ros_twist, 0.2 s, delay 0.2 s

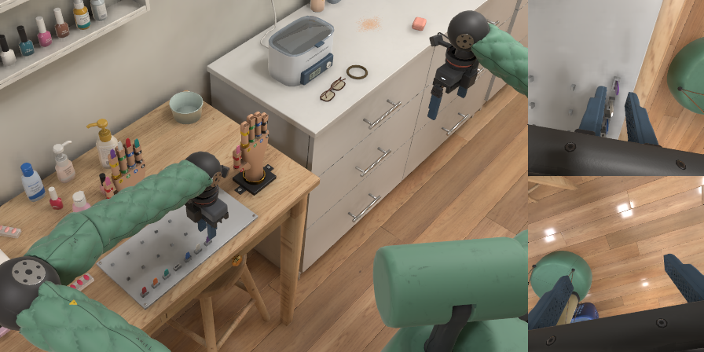R 464 -630 267, 0 0 -100, 0 -100 0, 110. L 695 -46 55, 0 0 -100, -100 -6 0, 24. Base. Camera -106 528 1313, 49 -47 -74, -68 -73 1

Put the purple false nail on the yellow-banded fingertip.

right_twist: {linear: {x: 0.000, y: 0.000, z: 0.000}, angular: {x: 0.00, y: 0.00, z: 0.00}}
right_gripper: {position: 0.110}
left_twist: {linear: {x: 0.001, y: 0.002, z: -0.069}, angular: {x: 0.00, y: 0.00, z: 0.00}}
left_gripper: {position: 0.015}
cmd_vel: {linear: {x: 0.000, y: 0.000}, angular: {z: 0.00}}
